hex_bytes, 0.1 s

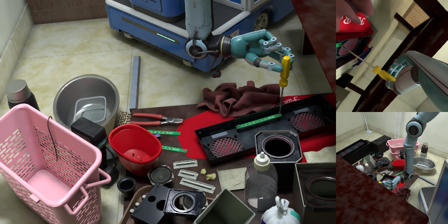R 252 775 1073, 56 -1 -83, 83 4 56, 16, tips 18 39 148, 28 74 149, 8 73 149, -12 52 66, -26 49 61. Camera 1002, -6 65 76, 100 10 0

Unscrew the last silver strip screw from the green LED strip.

7F880E8028CF8167F4FC5800800800800800800800800800800800800800800800
